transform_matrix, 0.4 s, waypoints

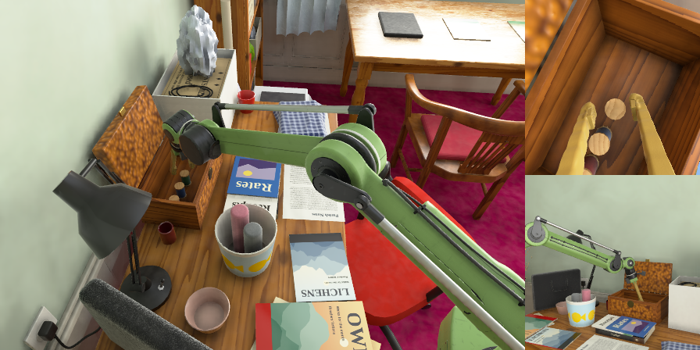R 899 -648 96, 19 -29 -94, -83 -55 0, 50. Camera 536 238 1006, 7 -69 -72, -100 -10 0
matrix: 0.518 -0.834 0.189 0.899 -0.784 -0.551 -0.286 -0.648 0.343 0.000 -0.939 0.096; gripper: 0.050

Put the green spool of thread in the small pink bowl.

matrix: 0.518 -0.834 0.189 0.897 -0.784 -0.551 -0.286 -0.648 0.343 0.000 -0.939 0.054
